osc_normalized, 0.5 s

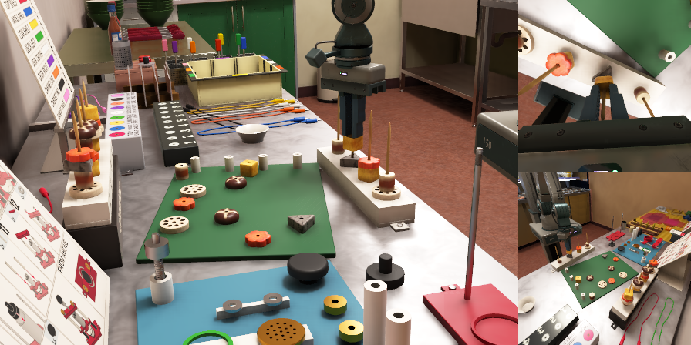R 434 -59 105, 0 0 -100, 60 -80 0, 13. Base. Camera 690 975 422, -7 -93 -35, -99 10 -5

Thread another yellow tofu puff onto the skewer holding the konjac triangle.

[0.001, 0.000, -0.109, 0.000, 0.000, 0.000, 0.76, 0.000, 0.000, 0.000]
